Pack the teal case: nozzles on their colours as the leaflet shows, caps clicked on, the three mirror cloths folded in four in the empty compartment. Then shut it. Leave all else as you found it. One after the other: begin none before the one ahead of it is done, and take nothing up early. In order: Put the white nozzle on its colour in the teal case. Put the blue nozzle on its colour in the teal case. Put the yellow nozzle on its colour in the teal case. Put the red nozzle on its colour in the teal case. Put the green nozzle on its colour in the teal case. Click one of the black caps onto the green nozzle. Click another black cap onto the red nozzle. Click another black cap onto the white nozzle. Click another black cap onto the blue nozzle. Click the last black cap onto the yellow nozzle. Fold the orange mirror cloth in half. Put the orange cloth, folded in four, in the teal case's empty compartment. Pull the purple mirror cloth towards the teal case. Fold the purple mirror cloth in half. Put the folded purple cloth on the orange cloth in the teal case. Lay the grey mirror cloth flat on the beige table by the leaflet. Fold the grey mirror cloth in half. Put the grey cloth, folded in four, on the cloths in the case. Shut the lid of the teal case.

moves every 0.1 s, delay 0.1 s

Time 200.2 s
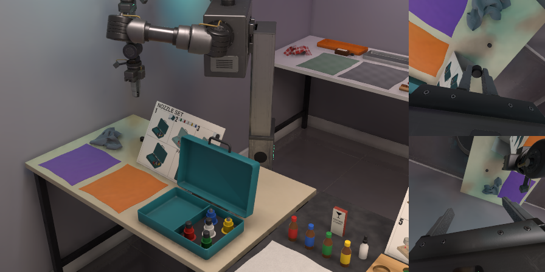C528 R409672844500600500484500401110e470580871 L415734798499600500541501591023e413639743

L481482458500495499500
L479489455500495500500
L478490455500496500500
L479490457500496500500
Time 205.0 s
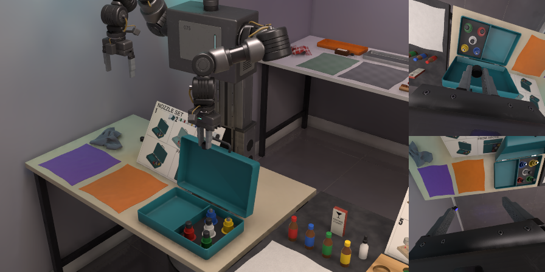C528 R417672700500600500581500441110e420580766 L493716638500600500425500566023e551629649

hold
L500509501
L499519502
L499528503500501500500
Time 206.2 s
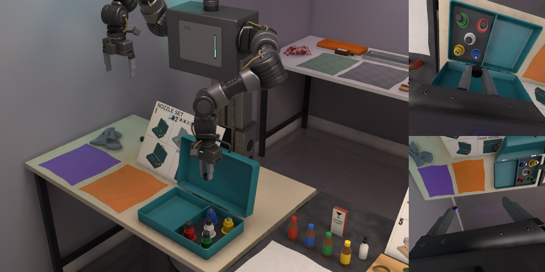C528 R417672700500600500581500441110e420580766 L495756643500600500426500567023e547653645

L508541509
L506537506
L504532503
L501524502
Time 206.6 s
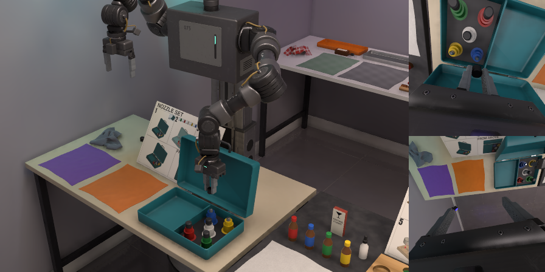C528 R417672700500600500581500441110e420580766 L498770646500600500426500567023e546662645

L500516501
L500508501
hold
L500500500
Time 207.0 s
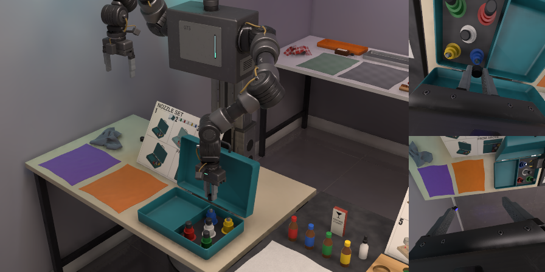C528 R417672700500600500581500441110e420580766 L498776646500600500426500567023e545668646

hold
L500500500
L500503500
L500507500
L499511500
L499514500
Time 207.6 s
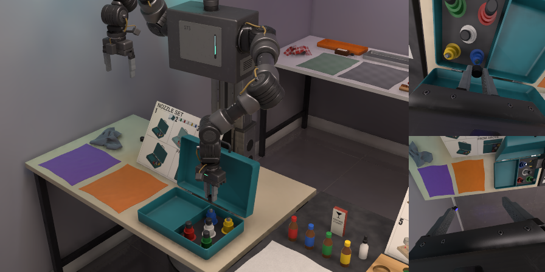C528 R417672700500600500581500441110e420580766 L498778646500600500426500567023e544670646

L500516500
L500515500
L499511500
L499507500
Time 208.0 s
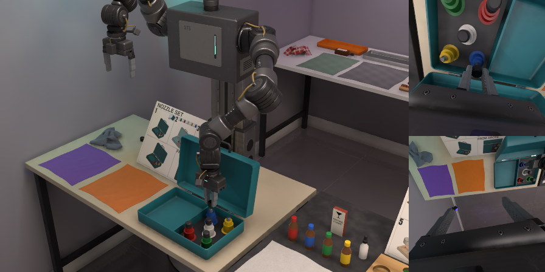C528 R417672700500600500581500441110e420580766 L498784646500600500426500567023e543673647

hold
hold
hold
L501500500
L501502501
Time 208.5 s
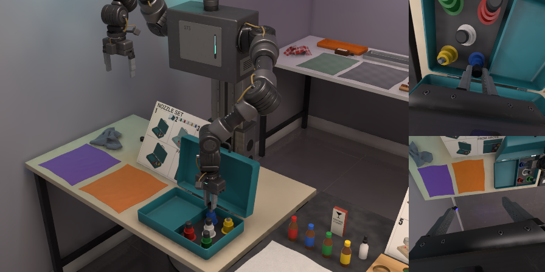C528 R417672700500600500581500441110e420580766 L498786646500600500426500567023e543675647

L501503501
L500503500
L500503500
L500503501
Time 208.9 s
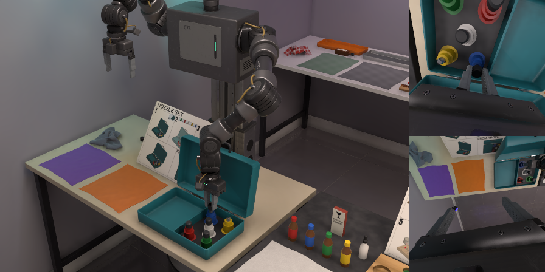C528 R417672700500600500581500441110e420580766 L498787646500600500426500567023e543675647

L500503500
L500503500
L500503500
L500502500
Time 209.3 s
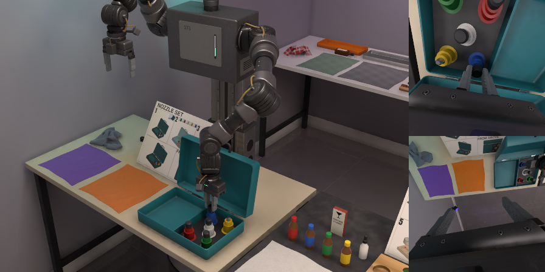C528 R417672700500600500581500441110e420580766 L498789646500600500426500567023e542676648

L500502500
L500503500
L500503500
L500504500
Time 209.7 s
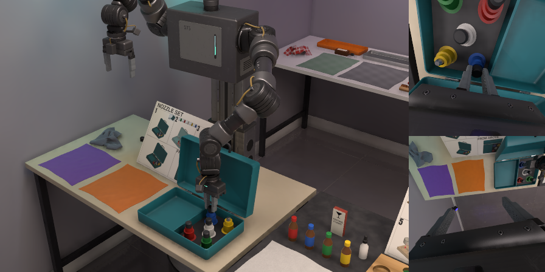C528 R417672700500600500581500441110e420580766 L498789646500600500426500567023e542677648

L500506500
L500507500
L501507500
L500501500
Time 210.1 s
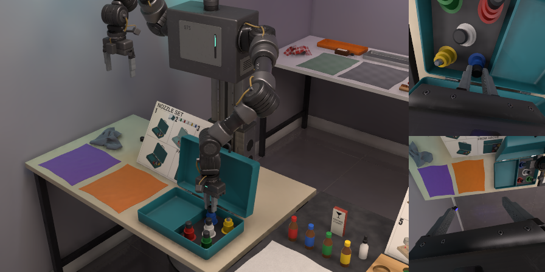C528 R417672700500600500581500441110e420580766 L498790646500600500426500567023e542677648

hold
hold
hold
hold
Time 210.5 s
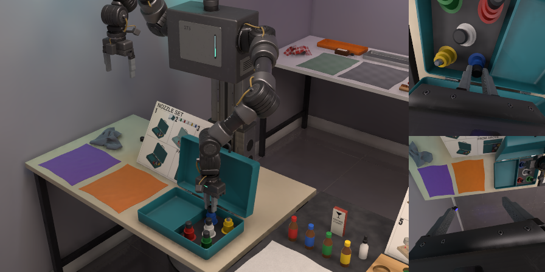C528 R417672700500600500581500441110e420580766 L498790646500600500426500567023e542677648

hold
L501500500
L501499500
hold
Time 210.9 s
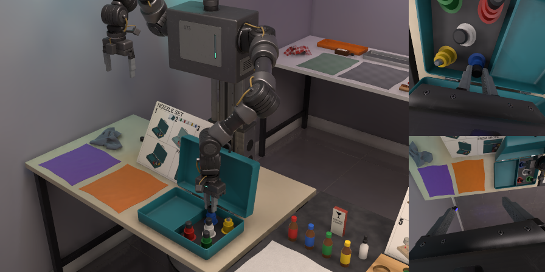C528 R417672700500600500581500441110e420580766 L498790646500600500426500567023e542677648

hold
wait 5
L501498500500500500514
hold
hold
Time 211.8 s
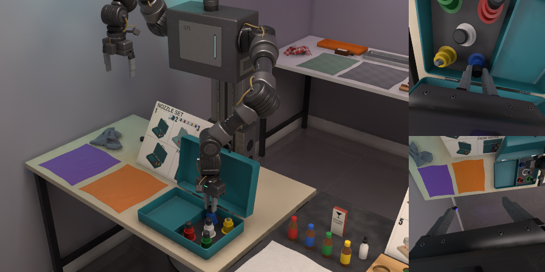C528 R417672700500600500581500441110e420580766 L498790646500600500426500567025e542677648

hold
hold
L499500500
hold
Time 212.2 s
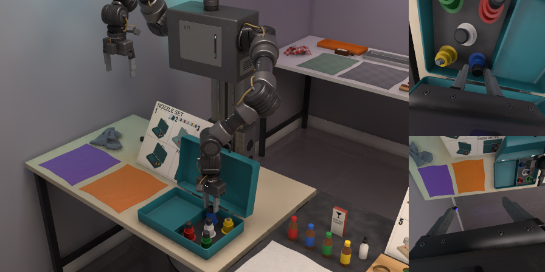C528 R417672700500600500581500441110e420580766 L498789646500600500426500567037e543677648

hold
hold
L500490500
L499479500
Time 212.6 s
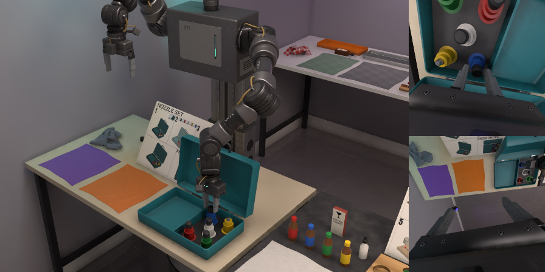C528 R417672700500600500581500441110e420580766 L498789646500600500426500567037e542677648

L498469499
L498462499500500500508
L497457497
L496454495
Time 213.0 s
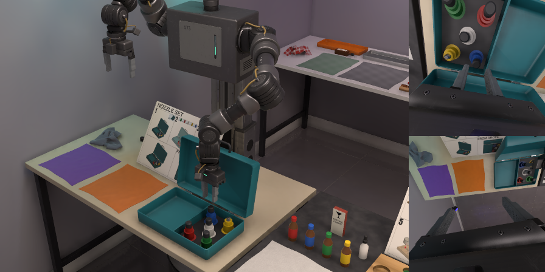C528 R417672700500600500581500441110e420580766 L497775645499600500426500567037e545669646

L495454494
Re500500500 L494454493e499467499
L493453493
L493453493
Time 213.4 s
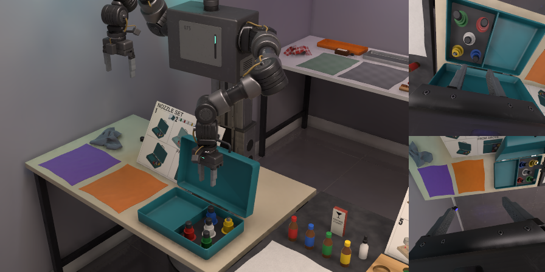C528 R417672700500600500581500441110e420580766 L494752642499600500426500567045e547652645

L492454495
L489455498
L483458505
L478463514500501499500e482475505
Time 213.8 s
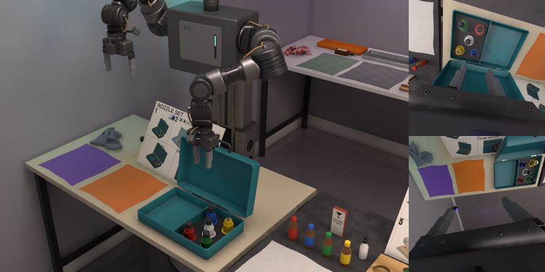C528 R417672700500600500581500441110e420580766 L490735641499600500426499567045e547643646

L471472523e472471508
L468480529500501499500e468476509
L467487533500502500500e468487508
L467491534e467493508
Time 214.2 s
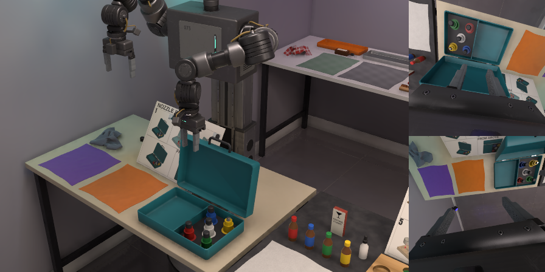C528 R417672700500600500581500441110e420580766 L479724652500600500427500568045e537632649

L468493534500501500500
L468494534501501500500
L468493534501502500500
L468493534
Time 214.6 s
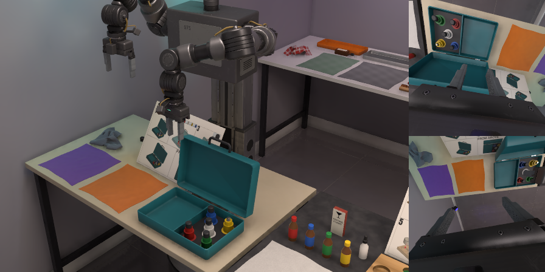C528 R417672700500600500581500441110e420580766 L464721669500600500429500570045e519630655

L471494530500501500500
L476495526500501500500
L482496519e480494512
L487497514e486491511
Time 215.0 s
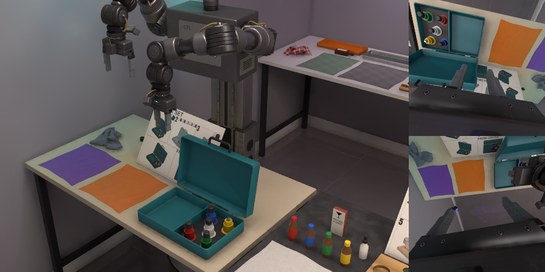C528 R416672700500600500581500441110e420580766 L454718680501600500430501571045e509629660

L494498507e493493507
hold
hold
L501500500500501500500
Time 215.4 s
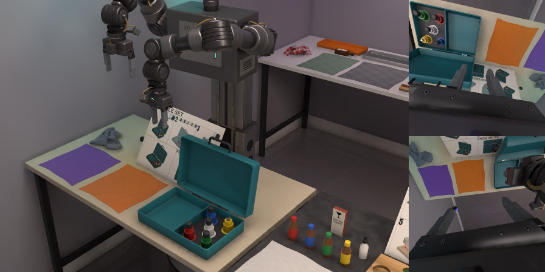C528 R417672700500600500581500441110e420581766 L452718682500600500429500571045e505626663

hold
L500500500
hold
B499500496
B498500488
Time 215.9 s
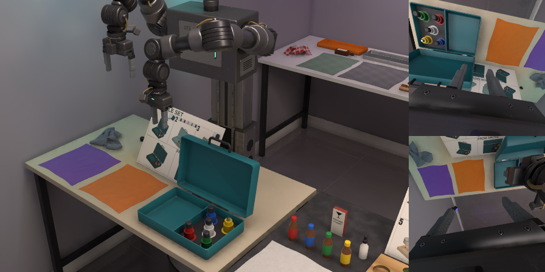C528 R417672700500600500581500441110e420580767 L452718682500600500430500572045e505626663

B496500479
R499500502 B495500471
B493500463
L498500502 B492500456
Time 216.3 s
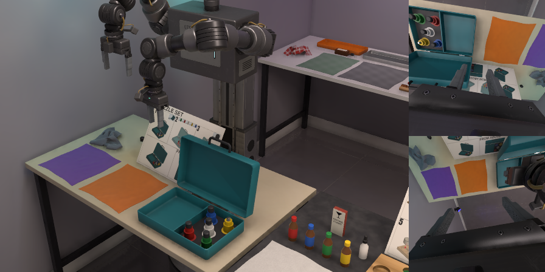C528 R412672708500600500576500436110e419580776 L445718688500600500435500576045e496626666

R499499502 B490500449
B489501443
L501499501 B488501437
B488501431
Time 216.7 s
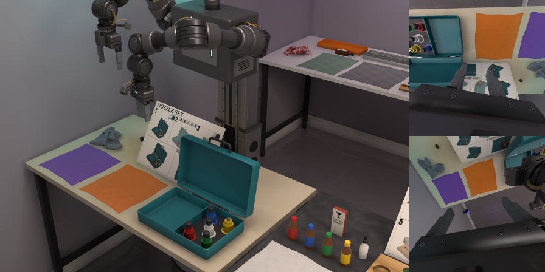C528 R402672729500600500565500424110e421580796 L432718703500600500449500586045e477626674

B487501427
R500500501 B486501424
L500500501 B485501423
B485501420
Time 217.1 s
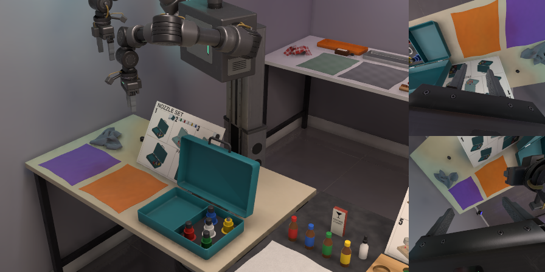C528 R395672755500600500549500413110e426580814 L419718724500600500466500594045e460626685

R502499501 L501499501 B485501419
B484501418
B484501419
B486501421
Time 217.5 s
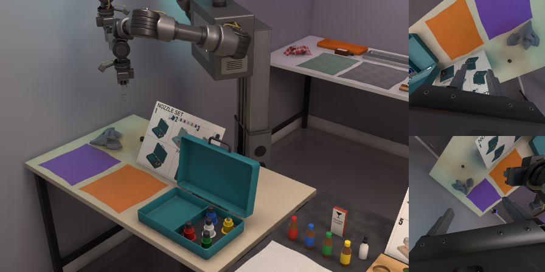C528 R394672790500600500526500403110e439580840 L410718754500600500491500600045e440626706

B486501423
B486501427
B487501432
B488501436
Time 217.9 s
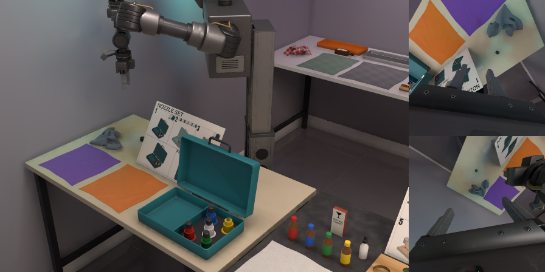C528 R401672822500600500503500400110e456580860 L408718784500600499514501599045e426626729

B489501442
R500500499 B491501449
L500500498 B492501456
R499500498 B493501463
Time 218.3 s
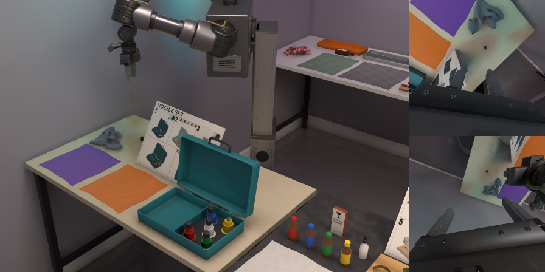C528 R412672845500600500484500401110e472580872 L412718806500600499532501595045e419626749

R499500498 B494501471
B496500478
R500500498 B498500487
R499500498 L499500498 B499500494
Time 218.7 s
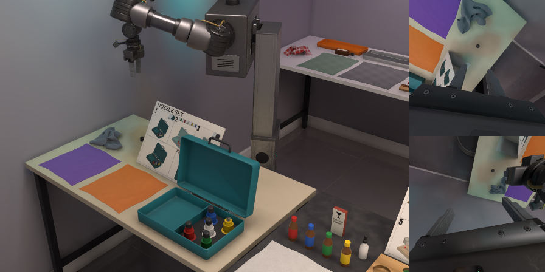C528 R419672857500600500475500403110e482580878 L415718817500600499541501591045e417626761

hold
hold
hold
L501500501
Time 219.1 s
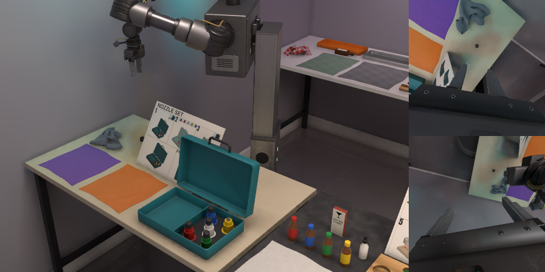C528 R419672857500600500474500403110e483581878 L415718818500600500542500591045e417626761

hold
hold
hold
hold
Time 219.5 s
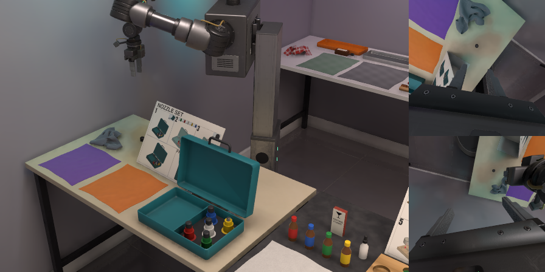C528 R419672857500600500474500403110e483581878 L415718818500600500542500591045e417626761

L500509499
L500520499
L500530500
L500536500
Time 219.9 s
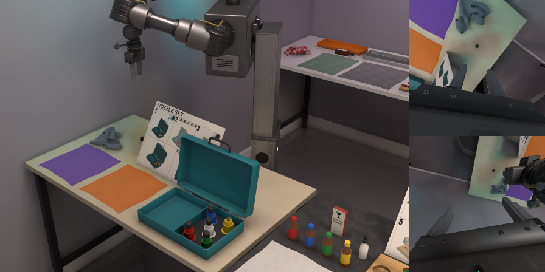C528 R419672857500600500474500403110e483581878 L415722818500600499542500591045e416629761

L500541499
L500543499
L500545499
L500545499
